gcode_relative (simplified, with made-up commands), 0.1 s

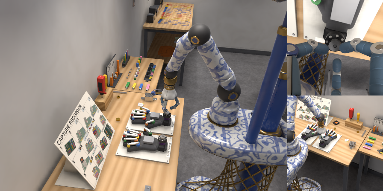R 360 -111 114, 0 1 -100, -28 -96 -1, 27, tips 0 -22 132, 19 6 132, -17 14 133. Base. Camera 289 1164 1013, 14 -83 -54, -98 -18 3

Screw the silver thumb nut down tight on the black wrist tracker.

G91 G1 X0.1 Y0.1 Z18.6 A0.0 B0.0 C0.0 S32.8
M100 (thumb) 0.0 -2.0 1.1
M100 (index) 1.8 1.9 0.5
M100 (middle) -2.1 0.3 0.0
